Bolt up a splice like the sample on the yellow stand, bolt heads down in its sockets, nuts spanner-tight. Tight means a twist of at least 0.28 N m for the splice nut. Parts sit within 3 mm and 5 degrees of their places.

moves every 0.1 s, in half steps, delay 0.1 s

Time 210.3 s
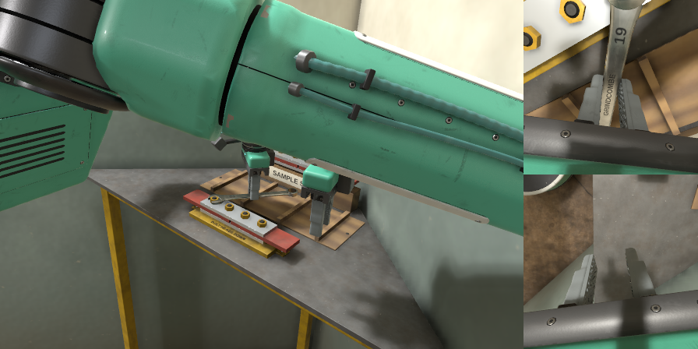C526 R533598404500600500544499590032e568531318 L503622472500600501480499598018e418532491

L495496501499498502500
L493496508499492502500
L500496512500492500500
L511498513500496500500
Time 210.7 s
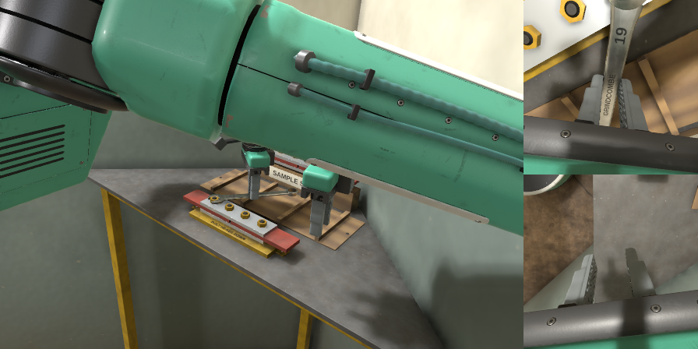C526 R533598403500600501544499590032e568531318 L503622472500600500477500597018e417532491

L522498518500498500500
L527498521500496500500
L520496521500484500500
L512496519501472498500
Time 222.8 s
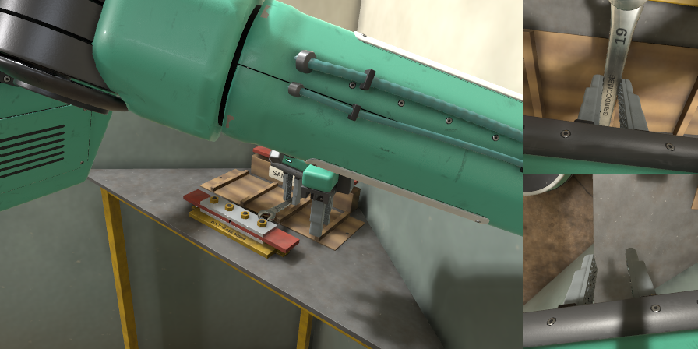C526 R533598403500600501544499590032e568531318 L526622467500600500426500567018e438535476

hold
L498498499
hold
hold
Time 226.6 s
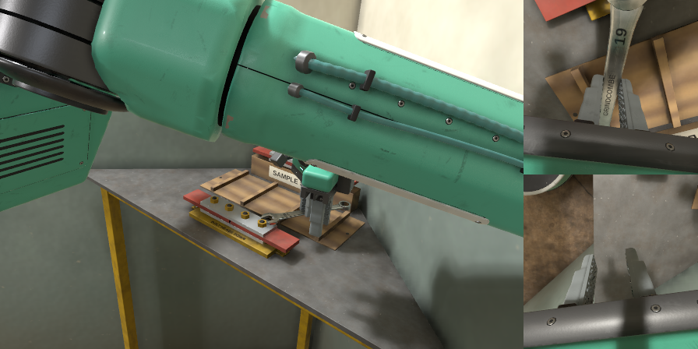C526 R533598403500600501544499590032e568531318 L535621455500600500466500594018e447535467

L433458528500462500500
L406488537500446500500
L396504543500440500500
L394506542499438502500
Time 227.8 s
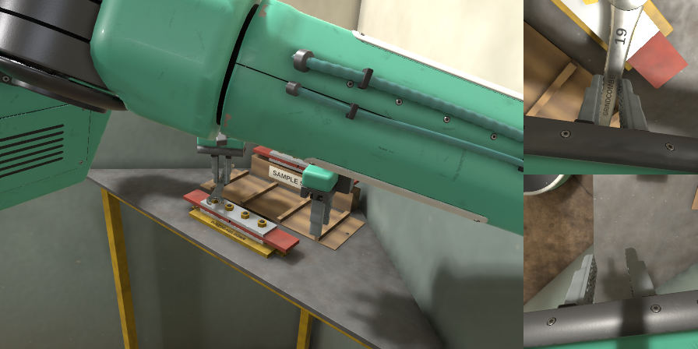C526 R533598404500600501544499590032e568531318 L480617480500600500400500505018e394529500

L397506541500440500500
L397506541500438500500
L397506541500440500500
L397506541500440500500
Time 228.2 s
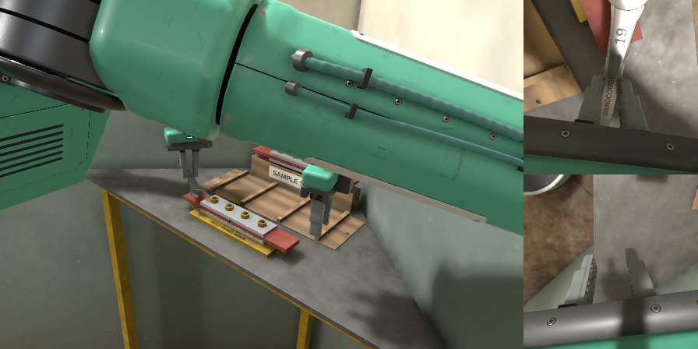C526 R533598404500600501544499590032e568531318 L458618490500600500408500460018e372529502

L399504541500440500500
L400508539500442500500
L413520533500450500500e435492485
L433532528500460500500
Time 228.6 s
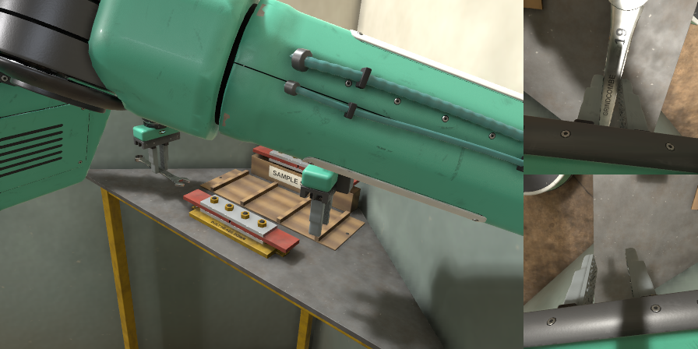C526 R533597404500600500544499590032e568531318 L436620499500600500435500424018e350528499

L457544519502474501500
L474546508502486501500
L490538501500494500500
L498526499500498500500
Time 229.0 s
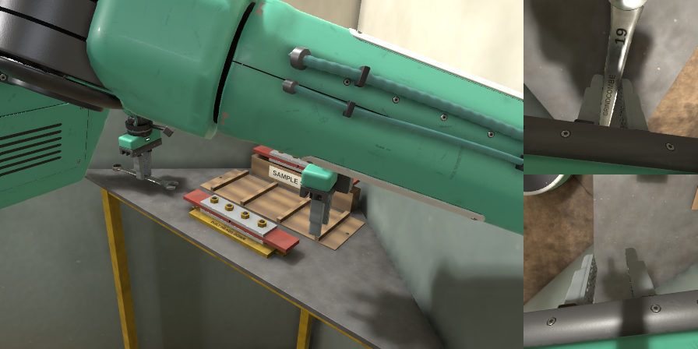C526 R533598404500600500544499590032e568531318 L426629504500600500452500412018e344529497

L499514497
L499506497
hold
hold
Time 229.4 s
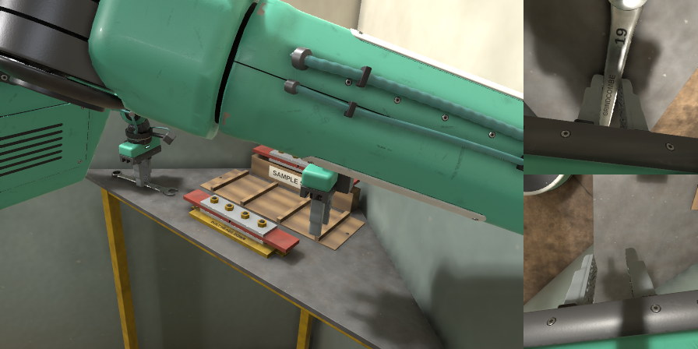C526 R533598404500600500544499590032e568531318 L426634504500600500453500412018e345531497

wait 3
L501498498
hold
L501498498
hold
hold
L499498497500500500518
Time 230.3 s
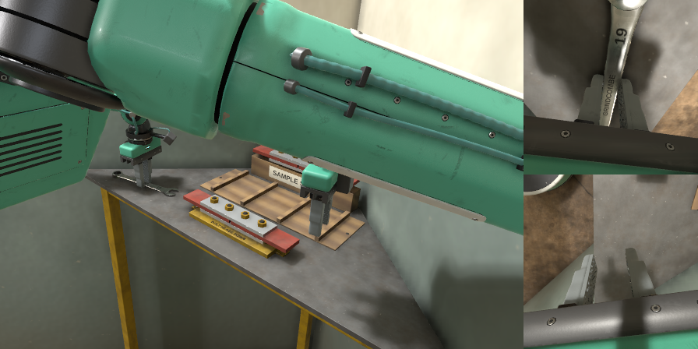C526 R533597404500600500544499590032e568531318 L426634504500600500453500412018e346531497

hold
hold
hold
L498496499
L498482499
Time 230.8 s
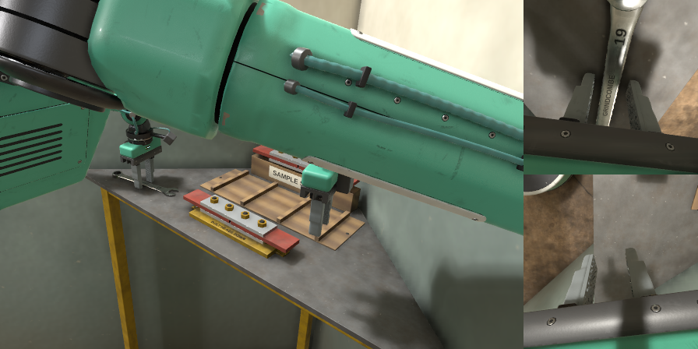C526 R533598404500600500544499590032e568531318 L426634504500600500453500412036e346531497

L499466497
L499450497
L499440497
L498434499
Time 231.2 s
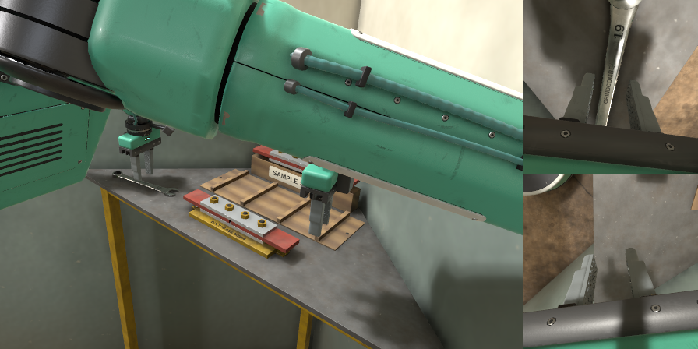C526 R533598404500600500544499590032e568531318 L426626504500600500453500412036e344529497

L500436500
L498444499
L499456497
L499474497
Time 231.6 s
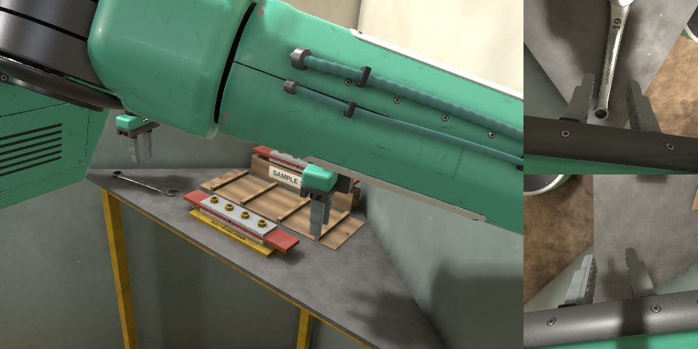C526 R533598404500600500544499590032e568531318 L426614504500600500453500412036e340524497

hold
hold
hold
L498498499
Le505496503
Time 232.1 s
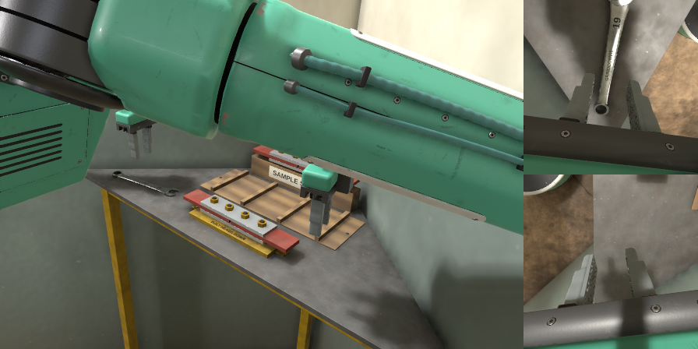C526 R533598404500600500544499590032e568531318 L426612504500600500453500412036e339522497

hold
hold
L498498499
hold
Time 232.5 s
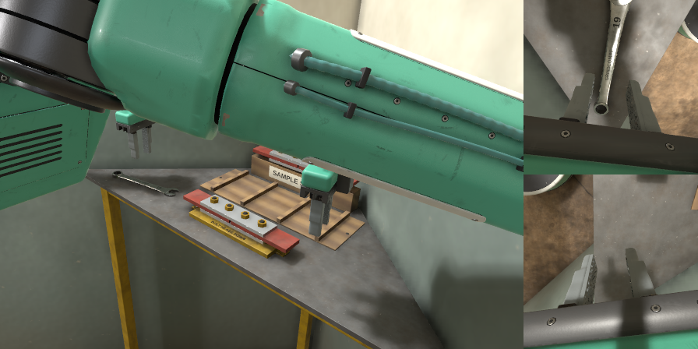C526 R533597404500600500544499590032e568531318 L426612504500600500453500412036e339522497

hold
hold
hold
hold
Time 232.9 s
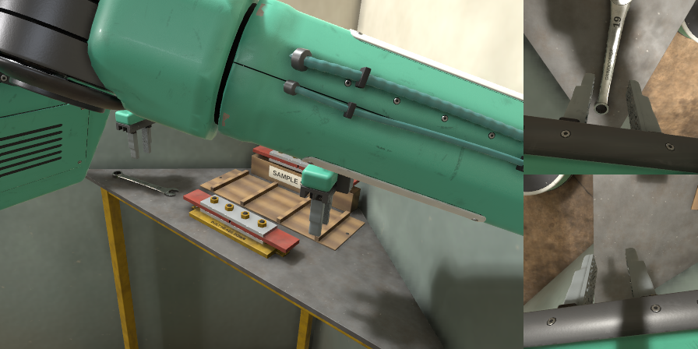C526 R533597404500600500544499590032e568531318 L426612504500600500453500412036e339522497

hold
hold
hold
hold
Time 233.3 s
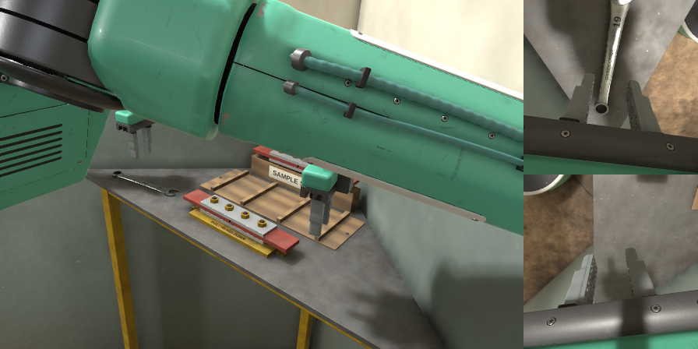C526 R533597404500600500544499590032e568531318 L426612504500600500453500412036e339522497

done
